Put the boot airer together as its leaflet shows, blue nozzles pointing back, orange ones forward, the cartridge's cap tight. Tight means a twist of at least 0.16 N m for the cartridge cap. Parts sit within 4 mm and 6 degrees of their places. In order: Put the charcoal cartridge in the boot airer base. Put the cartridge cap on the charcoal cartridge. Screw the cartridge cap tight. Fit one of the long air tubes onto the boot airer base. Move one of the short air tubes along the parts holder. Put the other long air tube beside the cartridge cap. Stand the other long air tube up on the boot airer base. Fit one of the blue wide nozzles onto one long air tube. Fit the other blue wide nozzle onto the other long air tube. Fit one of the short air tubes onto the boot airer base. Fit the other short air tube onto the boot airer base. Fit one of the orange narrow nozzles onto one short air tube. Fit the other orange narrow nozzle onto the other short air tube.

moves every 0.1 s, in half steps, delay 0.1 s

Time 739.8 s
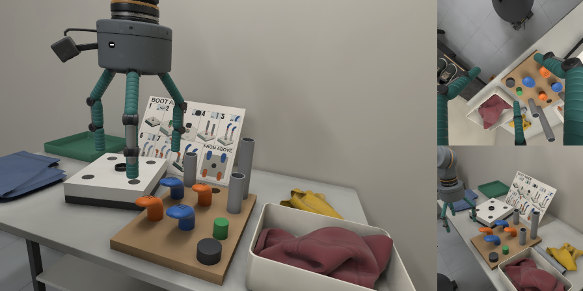C517 R470542354501600500405501532128e425432341

hold
B505500500
B517500500
B530500500
B533500499
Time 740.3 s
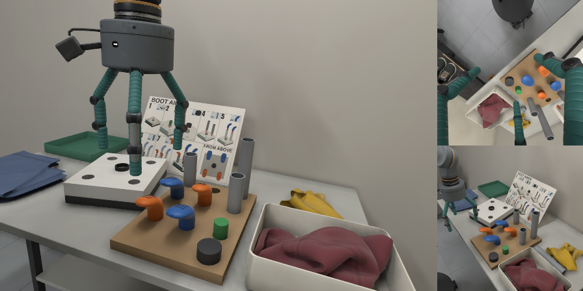C517 R471542357501600500405501532128e426432344

B522500499
hold
hold
hold
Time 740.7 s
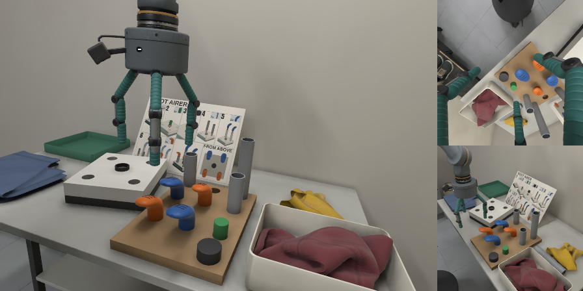C517 R475543366501600499405501533128e429433353

hold
hold
hold
hold
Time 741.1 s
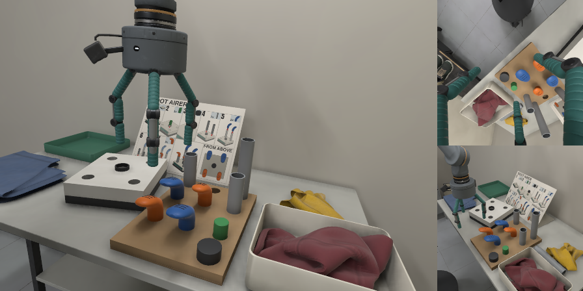C517 R474543366501600500405501532128e429432352

hold
hold
R515514513500500500460
R533528523500500500460
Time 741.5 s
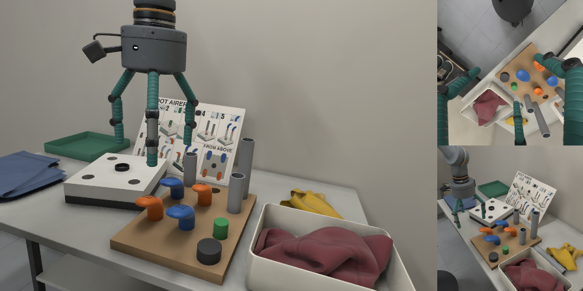C517 R475543366501600500405501533128e429432352

R550548536500500500460
R564562548500500500460
R570572553500500500460
R572574554501500498460
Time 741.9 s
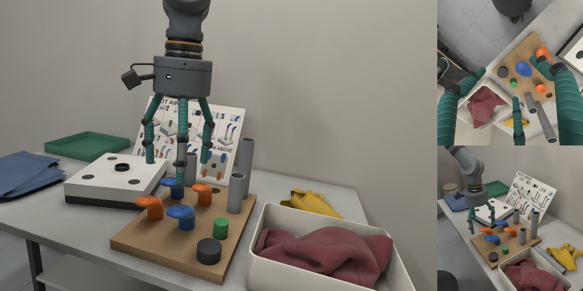C517 R485552373500600499406500533109e442440359

R572576554502500497460
R570576553502498497461
R566580549
R556582545504500498500
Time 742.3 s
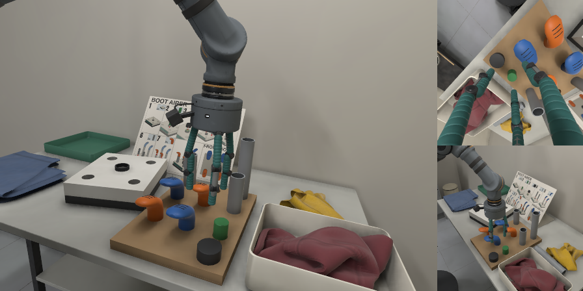C517 R502571385499600499405499532069e459457368

R538570532
R523552519502500497500
R510526510
R502508504
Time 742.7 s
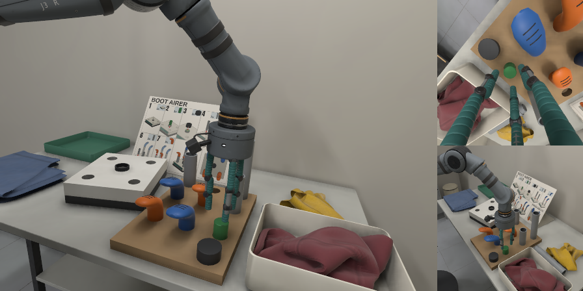C517 R509585391499600500405499532052e467474373

hold
hold
R501516498
R501532498
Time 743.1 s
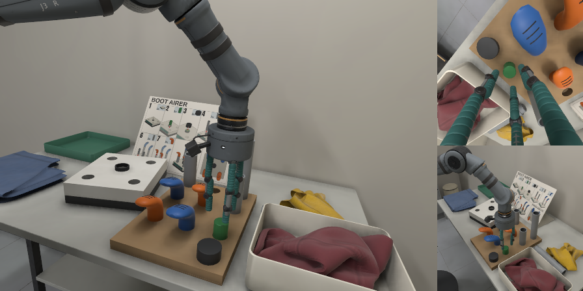C517 R510585391500600501405500532052e467474374

R501534498
R501526498501500498474
R501514498
hold
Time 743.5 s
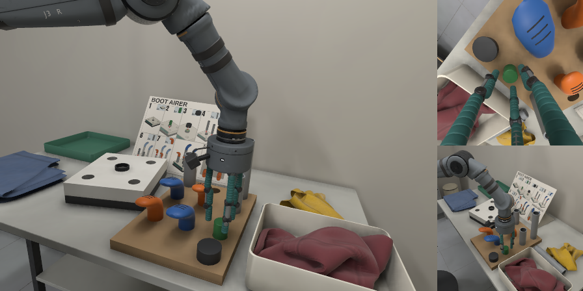C517 R510592391500600501405500532050e469479374

hold
hold
hold
hold
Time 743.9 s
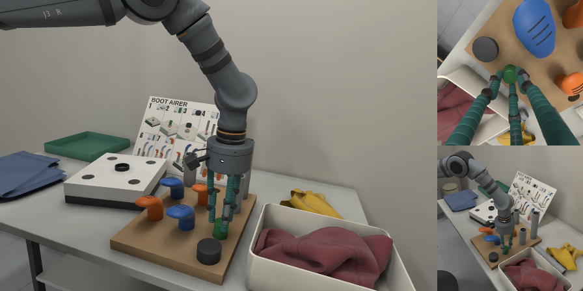C517 R510592391500600501405500532035e469479374

hold
R499496502
R499474502
R499448502
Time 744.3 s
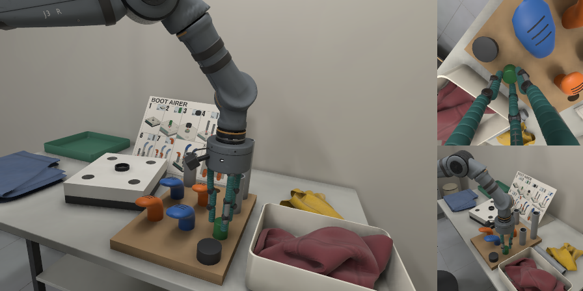C517 R510591391500600501405500532034e469479374

R485422507
R468406517
R444408531
R423418546
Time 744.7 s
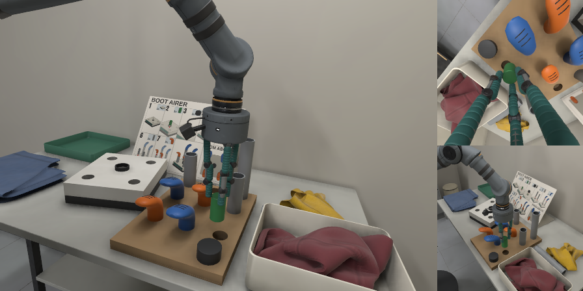C517 R505573394502600502405501533034e463466374

R408436557
R400452564
R397466569498500503500
R396478573
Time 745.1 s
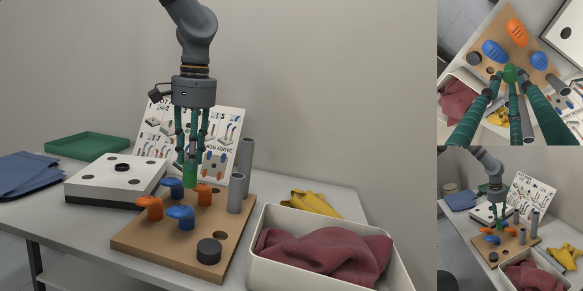C517 R485560407501600502405501533034e447451380

R398490577
R399500580
R400508581
R403516581
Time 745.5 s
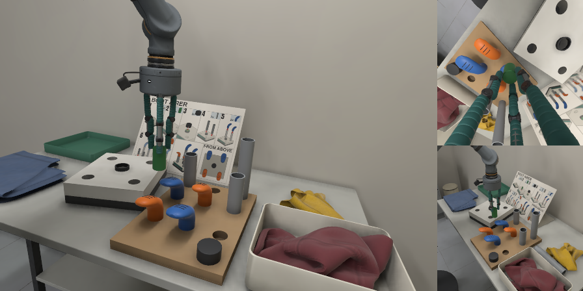C517 R463559424500600501405500533034e433447390

R406524580
R407528581500500500500
R410528581
R415528577
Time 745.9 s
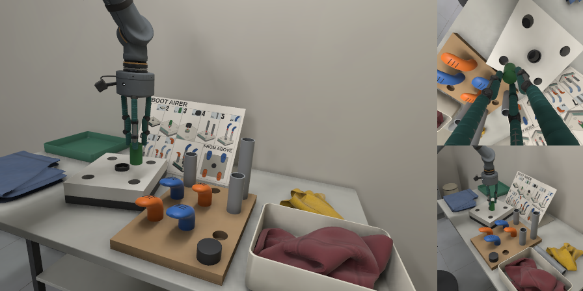C517 R443564442500600500406500533034e421449404

R433524560
R454516541
R479506519
hold
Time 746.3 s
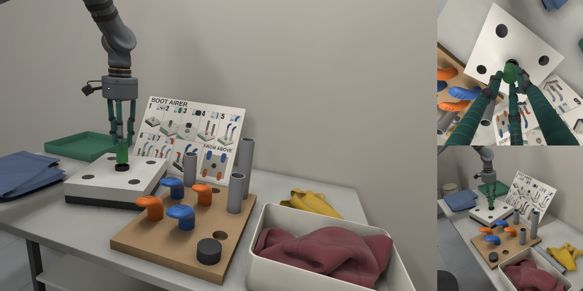C517 R430569454500600500405500533034e412454415

hold
hold
R500512503
R499522504
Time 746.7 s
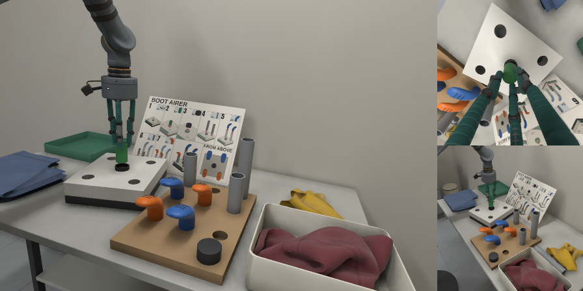C517 R430569454500600501405500533034e412454415

R499528504500500497500
R499526502
R498516499
hold
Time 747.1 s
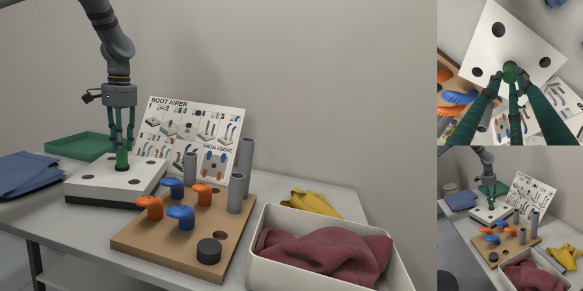C517 R429575455501600500405501533034e412458418

hold
R500516500
R500536500
R500542500
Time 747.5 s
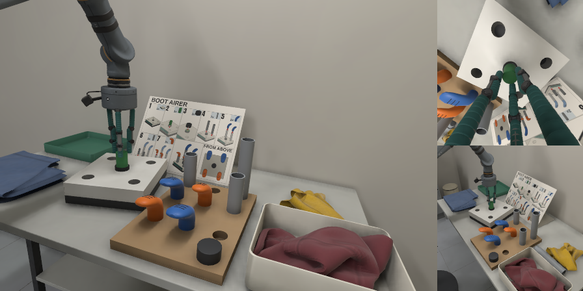C517 R429577455501600501405501533034e412459418

R500538500
R500528500
R500518500500500500517
R500510500
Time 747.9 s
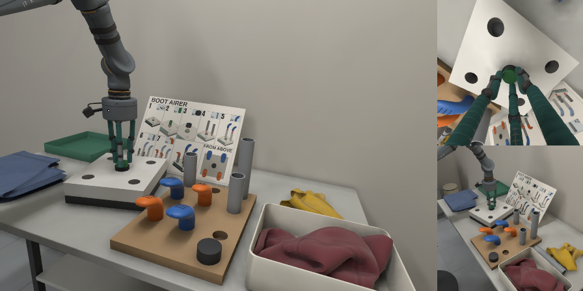C517 R429585455501600501405501533034e413464422

hold
hold
hold
hold
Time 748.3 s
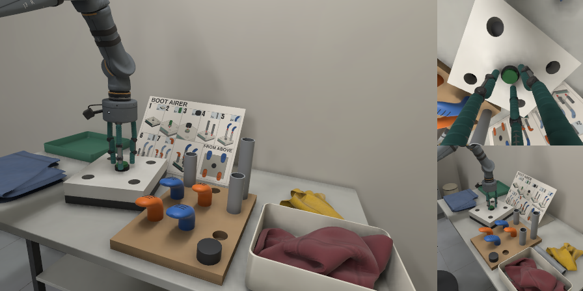C517 R430586455501600500405501533052e414465422

R500498500
R500486500
R502472497
R514460480500498500500
R531454463502496501517
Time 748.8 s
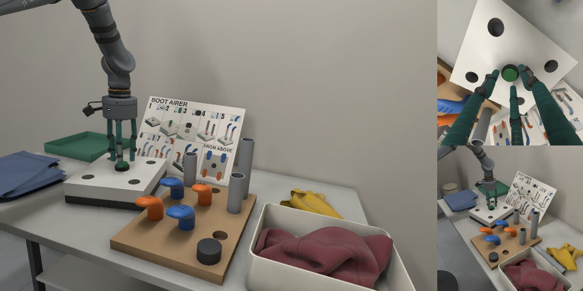C517 R430583455501600500405501533052e413463421

R554458438502494501500
R573464419499492502500
R582470409499490502500
R582476406499490502500
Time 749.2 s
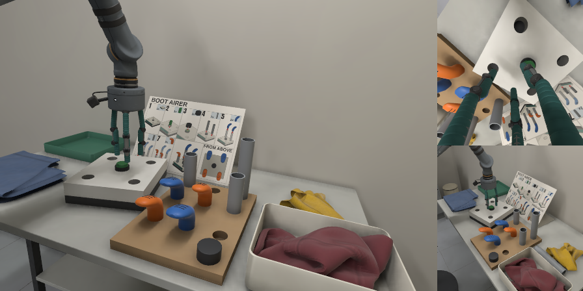C517 R440573442501600502404501528067e420454410

R582482406499488502500
R582484406497488500500
R582488406497488500500
R583490407500488500500
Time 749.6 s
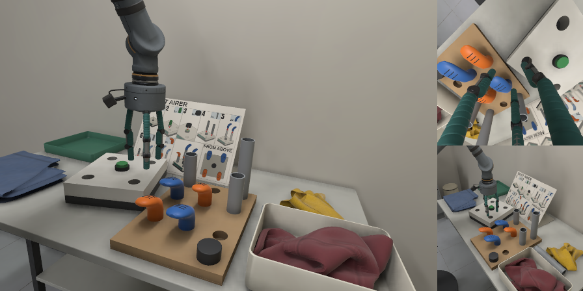C517 R458569421500600501402500519069e433449394

R583494407500488500500
R585498406500488500500
R583504407498488499500
R585510408498488499500
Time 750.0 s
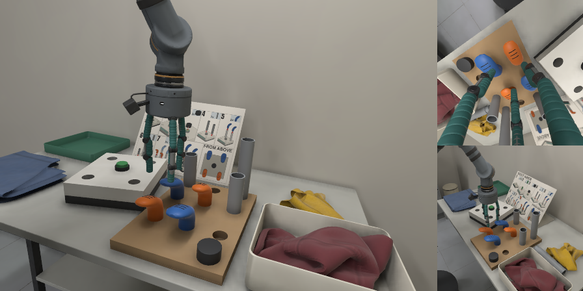C517 R476567400500600502400500510069e445448379

R584522413500488500500
R582538416500488500500
R570562430500490500500
R557578447
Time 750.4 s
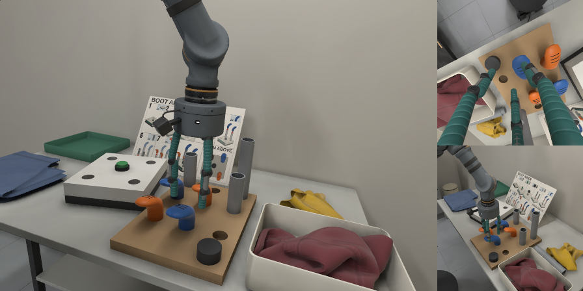C517 R495572380499600501400499500069e458455366

R537572472500498497500
R518554488
R506528499
R502508501
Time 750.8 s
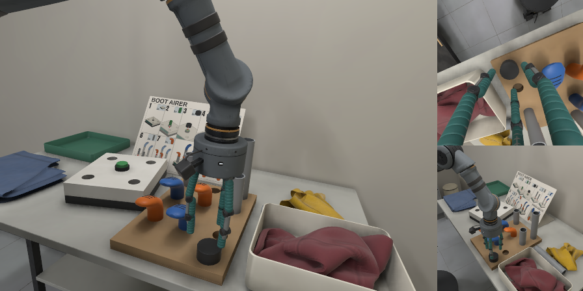C517 R503586372498600501400498497069e468467362

hold
hold
R497516500
R497532500498500499500
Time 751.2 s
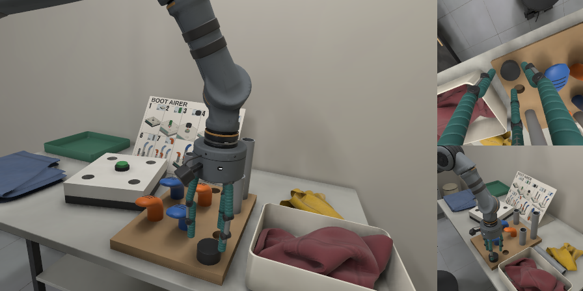C517 R503588372500600501400500498069e469468362

R497534500
R500528500
R500524500
R500520500500500500475
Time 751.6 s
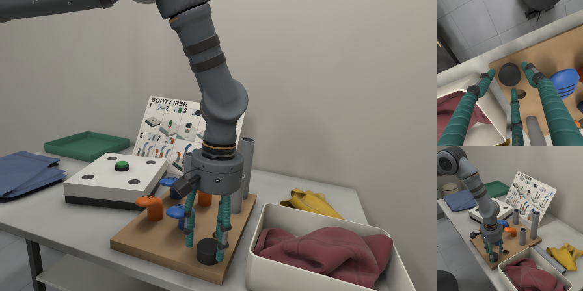C517 R503595372500600500400500498069e471473363

R500512500
hold
hold
hold
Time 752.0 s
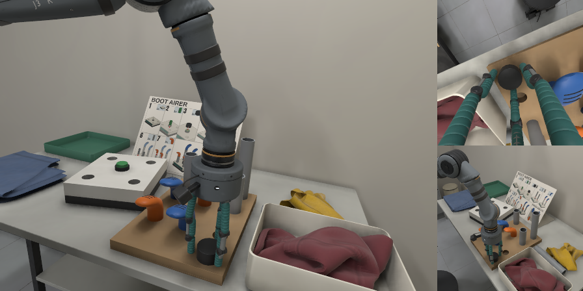C517 R503598372500600500400500498057e472475363

hold
hold
hold
R500498500
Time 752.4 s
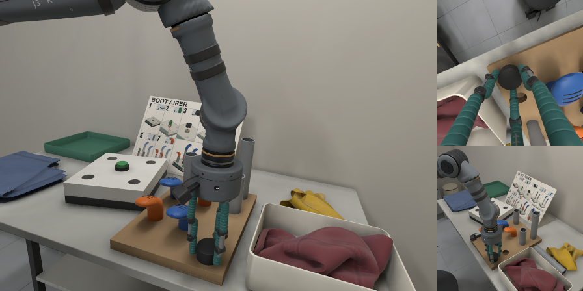C517 R503598372500600500400500498052e471475363

R500488500
R499474502
R498454503
R496436509500494500500
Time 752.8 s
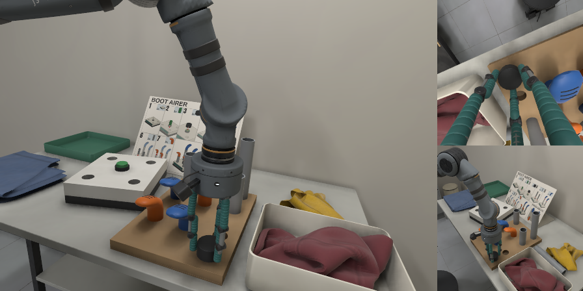C517 R503595372500600500400500498052e471473363

R489418526500476500500
R477408545499456502500
R468422558499440502500
R461446565499430502500
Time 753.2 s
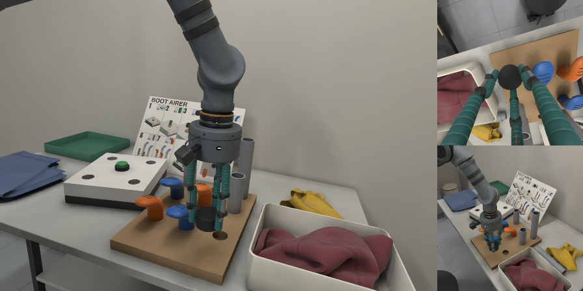C517 R501578378501600500402501480052e463460365

R457464567500426500500
R455476566502424501500
R451486566500424503500
R446490565502426501500
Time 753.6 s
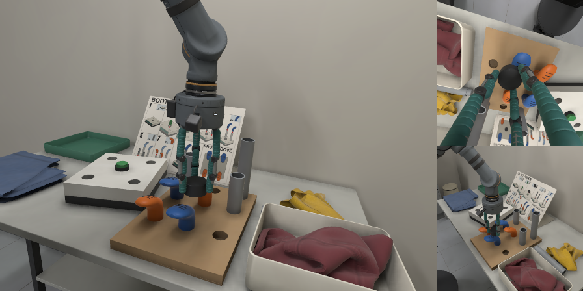C517 R492568392501600500427501432052e454454372

R442496567500426500500
R440500567500426500500
R436502570502428501500
R432506572502428501500
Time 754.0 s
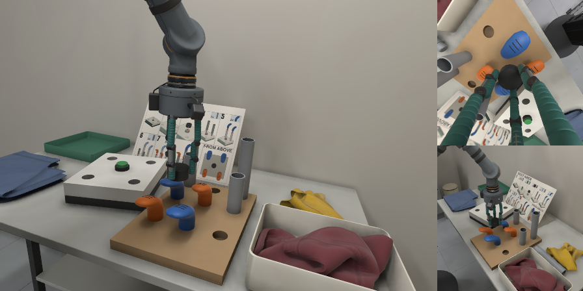C517 R481567405500600500469500405052e447452381

R425510574502426501500
R420514578502426501500
R416516580503432500500
R414518579501438498500
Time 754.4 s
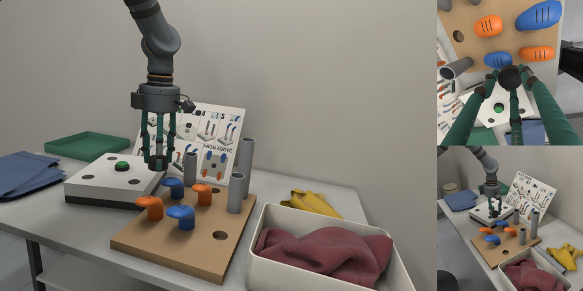C517 R463569424500600501532501405052e438453392

R413520578500444500500
R411522579502454501500
R414524576503468500500
R420522571503480500500
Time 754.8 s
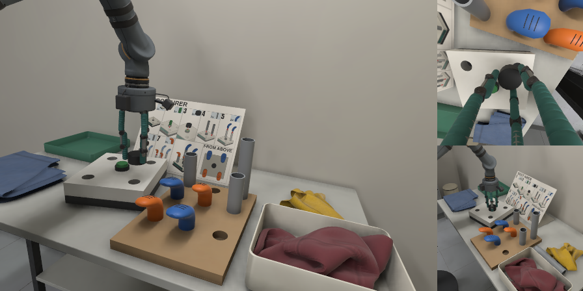C517 R444574442500600500568500427052e426457405

R439516557
R459512540502498501500
R482506519
R495502504
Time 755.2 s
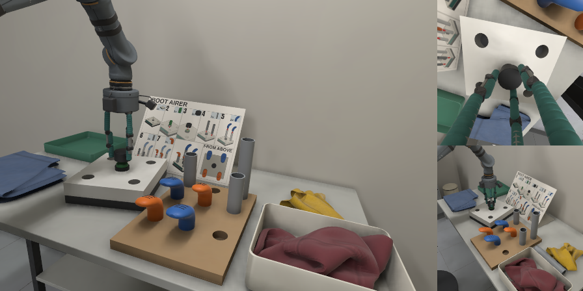C517 R430578454500600501575500434052e417462415

hold
hold
R500510500497500498500
R500520500495500497500
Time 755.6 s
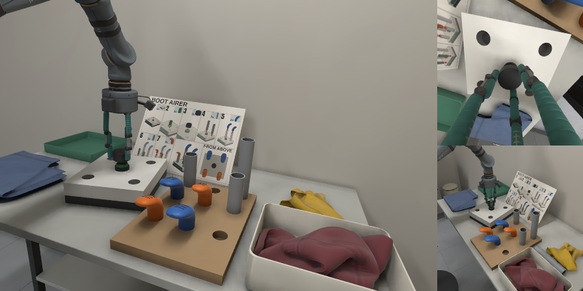C517 R430578455500600502575501433052e417462415

R502524501
R502522501
R501522498
R500520500
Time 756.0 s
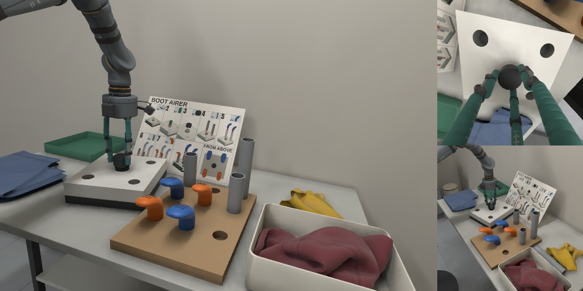C517 R430583455501600499575499433052e417466418

R500512500
hold
hold
R500502500500544500500
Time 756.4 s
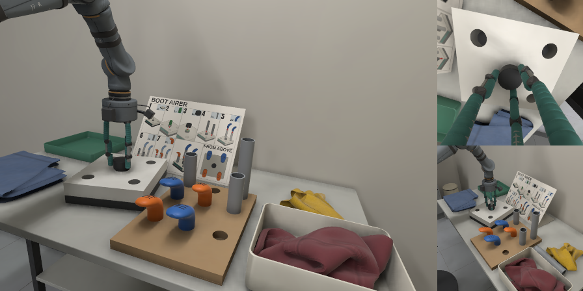C517 R430585455501600500575499433052e417467418

R500502500501590498500
R500502500501606498500
R500502500501608498500
R502502501500608497500
